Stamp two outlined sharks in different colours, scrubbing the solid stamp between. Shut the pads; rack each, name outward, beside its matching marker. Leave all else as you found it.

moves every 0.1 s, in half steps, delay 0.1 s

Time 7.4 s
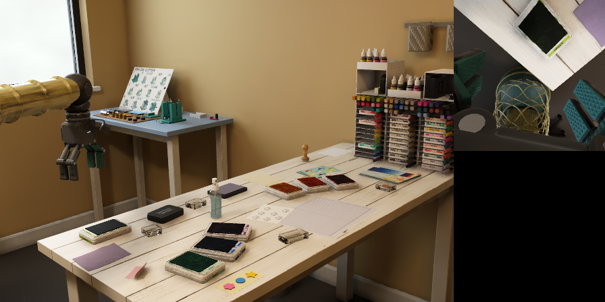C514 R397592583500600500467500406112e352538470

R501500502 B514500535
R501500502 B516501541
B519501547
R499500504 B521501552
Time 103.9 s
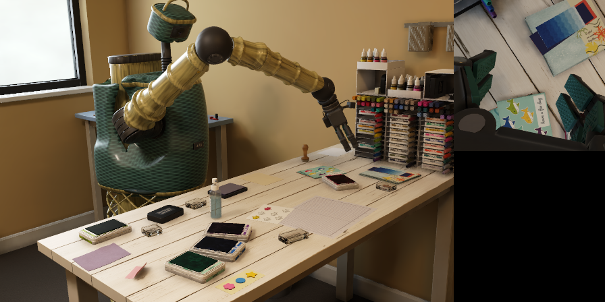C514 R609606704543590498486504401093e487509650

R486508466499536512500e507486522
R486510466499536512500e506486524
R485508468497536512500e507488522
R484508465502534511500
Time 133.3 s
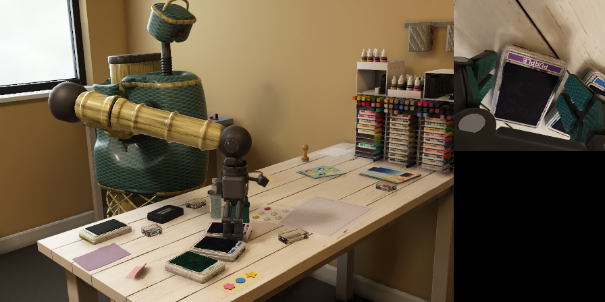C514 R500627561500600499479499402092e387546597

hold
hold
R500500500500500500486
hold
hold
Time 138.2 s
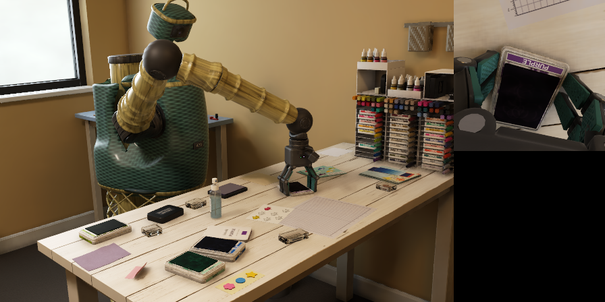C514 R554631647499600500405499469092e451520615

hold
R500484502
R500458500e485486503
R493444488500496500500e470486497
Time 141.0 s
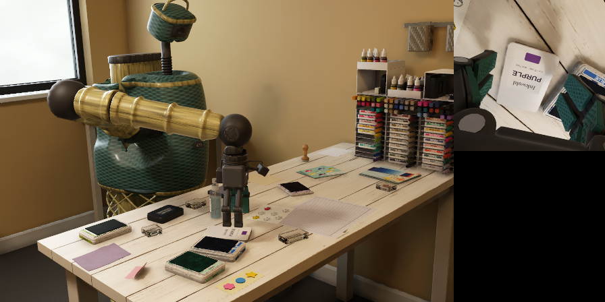C514 R500619561499600499479499402091e386544597

hold
R500516502
R500530502502498500500
R500536502
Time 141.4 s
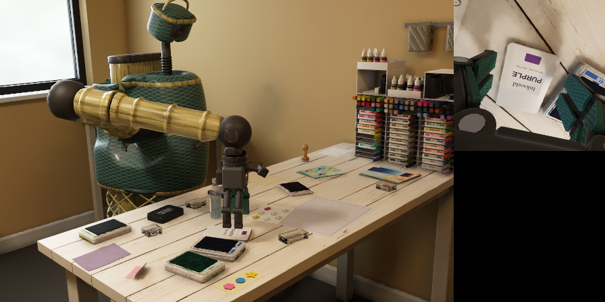C514 R500621561499600499479499402091e386544597

R500532502
R499528504
R500524502
R500516500e499512498
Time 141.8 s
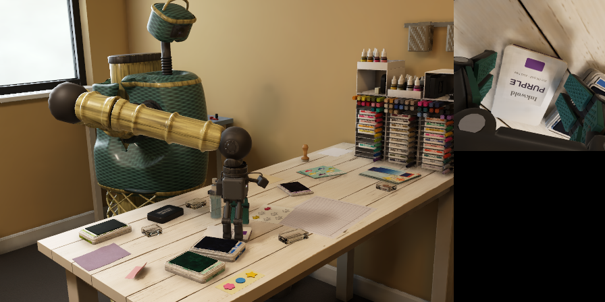C514 R499628561499600500480500402091e387546596

R500508500
R500502502
R501500502
R501500502500500500481
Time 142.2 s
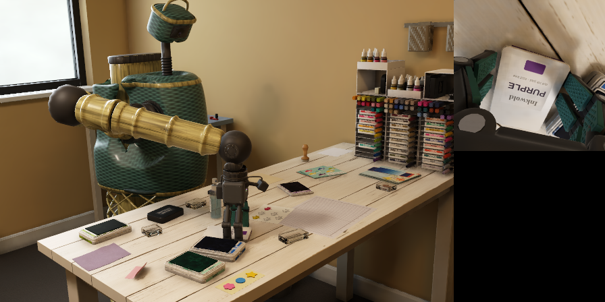C514 R499630561499600500480500402091e387547596

R500500500
hold
R500498500
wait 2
R501470504
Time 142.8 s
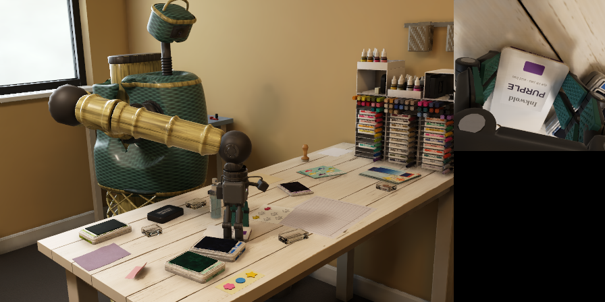C514 R500630561499600500480500402083e387547596

R507446512498502500500
R526452537498514500500
R544480566500524500500e528478503
R554496583501530502500e539480501
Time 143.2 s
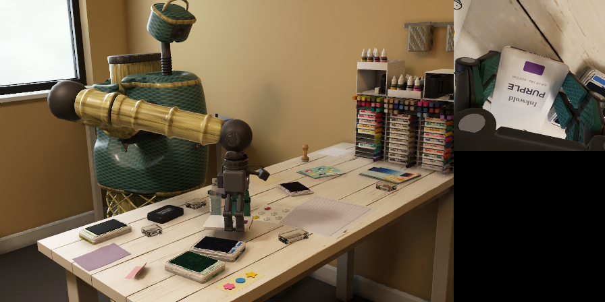C514 R503622567500600499473499404083e390542597

R555498587502532500500e545476503
R558496590500532500500e548472506
R558498590500530500500e552472507
R558500590502530499500e555470509
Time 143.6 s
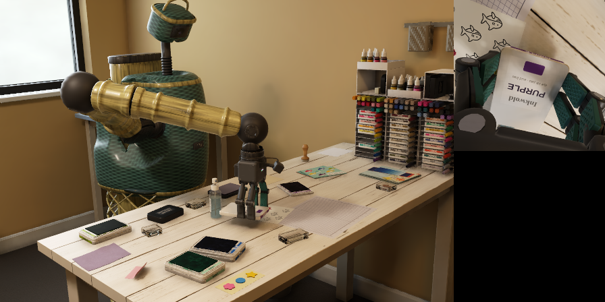C514 R513622583499600499454499411083e397538598

R558498590502532499500e557470510
R558498590500532500500e563470513
R558498590500532500500e566470516
R556500590500532500500e568470519
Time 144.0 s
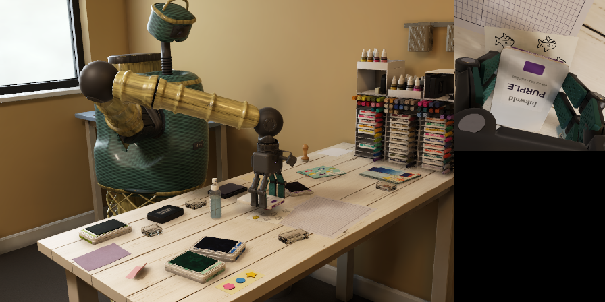C514 R526622602499600499435499424083e410531600

R556498590500530498500e569470521
R558500590502532499500e572470524
R558498590502532500500e574472526
R556498590500530500500e575474531
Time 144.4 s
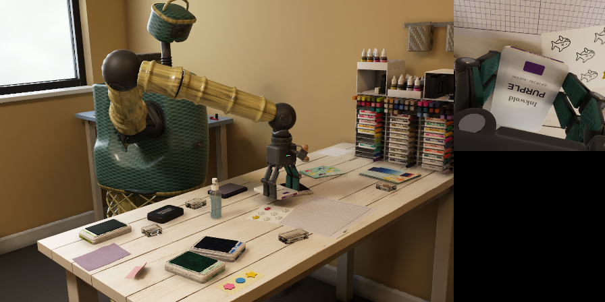C514 R539622624499600500417499445083e430523607

R557500588500530498500e574474535
R550500580500530498500e568476533
R544502566500526500500e559482529
R528514544502516500500
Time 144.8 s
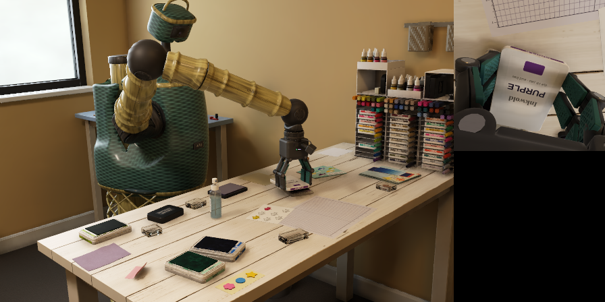C514 R551622642500600500406499465083e445518614

R515526522502506499500
R504520507
hold
hold
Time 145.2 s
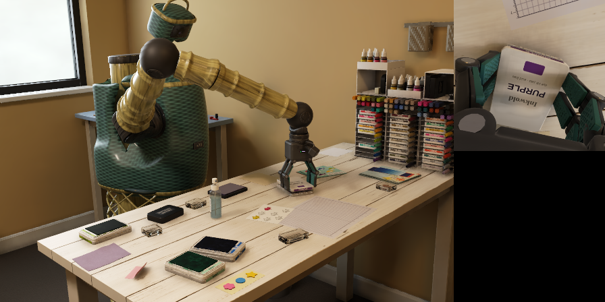C514 R554626647500600501405500469083e449519615

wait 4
R500500500
hold
hold
R500504500
R502510499500502502500
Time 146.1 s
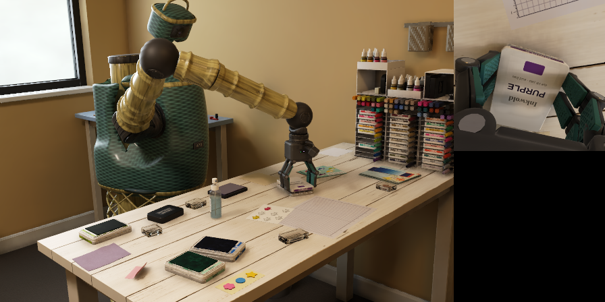C514 R554626647500600501405500469083e449519615

R502512499
R500510500
R498506500
R498508500498500500500
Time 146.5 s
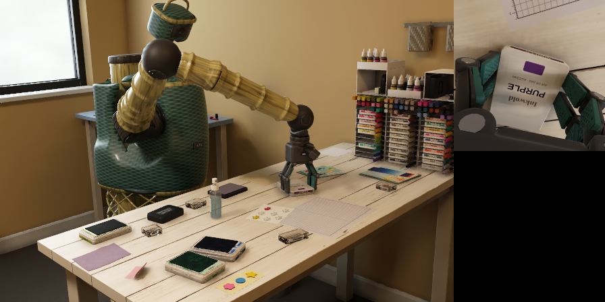C514 R554628647500600501405500470083e450519615

R500514500
R500518500496500501500
R500518500
hold
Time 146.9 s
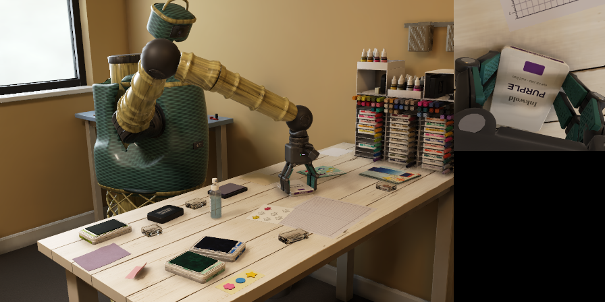C514 R554628647500600500405500470083e450519615

hold
R500510500498500501511
R500498500e498502500
R500480500
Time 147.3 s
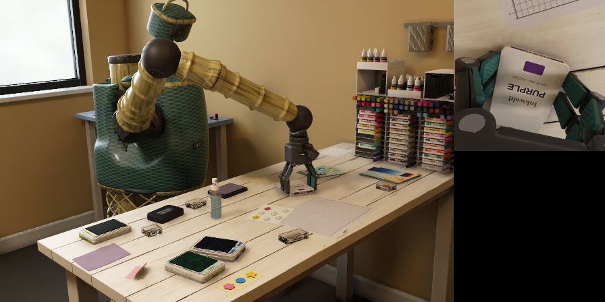C514 R554629647500600499405500470094e450519616

R500456500
R500452502
R500464502500492500500
R500482500500454500500e489514485
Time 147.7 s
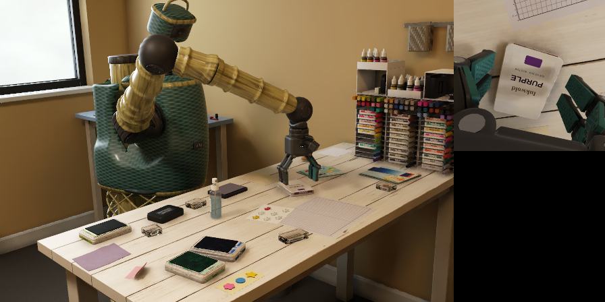C514 R554621647500600498405500469095e448516617

R500492498500412500500e490536473
R500500500501396502500e495542472
R502502500500394502500
R501500502500394500500e496538476
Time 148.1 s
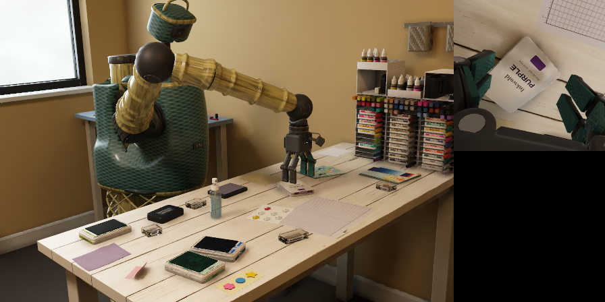C514 R554619647500600499441499420095e446521613

R501500502500394500500
R500502500502396500500e495536480
R500500502501394502500e495536480
R500500500500394500500
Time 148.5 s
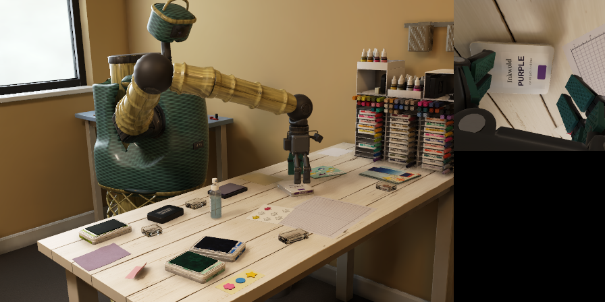C514 R554619647500600499525499403095e445531607

R500500500500394500500e496530485
R500500502500396500500
R500500500500396500500e499530487
R501500502500394500500e499532487
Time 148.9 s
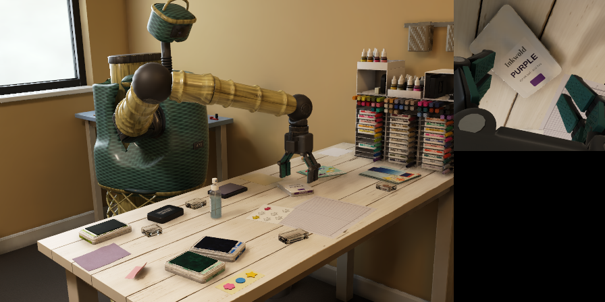C514 R554619647501600499581499442095e444535605

R500500500500396500500
R500500500504414501500e497528489
R500500500514450501500
R500506498524480504500
